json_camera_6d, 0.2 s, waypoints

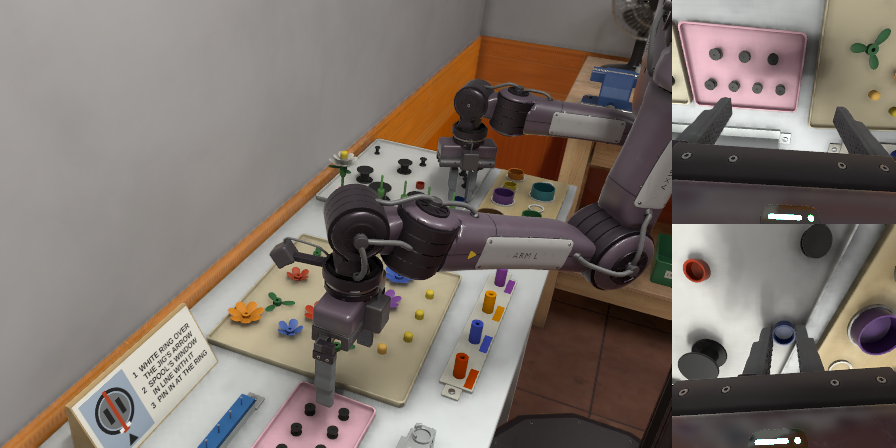R 259 -61 1377, -4 86 51, 100 3 4, 24. L 13 176 826, -4 86 51, 43 -44 79, 110. Base. Camera 662, 5 -86 -51
{"right": {"position": [0.259, -0.061, 1.377], "rotation": [-0.021, -0.510, 0.860, 0.999, 0.025, 0.039], "gripper": 0.024}, "left": {"position": [0.013, 0.176, 0.826], "rotation": [-0.903, -0.252, 0.349, 0.428, -0.445, 0.787], "gripper": 0.110}, "base": [0.000, 0.000, 0.000]}

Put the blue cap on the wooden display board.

{"right": {"position": [0.267, -0.083, 1.363], "rotation": [-0.007, -0.506, 0.863, 0.999, 0.034, 0.028], "gripper": 0.021}, "left": {"position": [0.013, 0.176, 0.826], "rotation": [-0.903, -0.253, 0.349, 0.428, -0.444, 0.787], "gripper": 0.110}, "base": [0.000, 0.001, 0.000]}
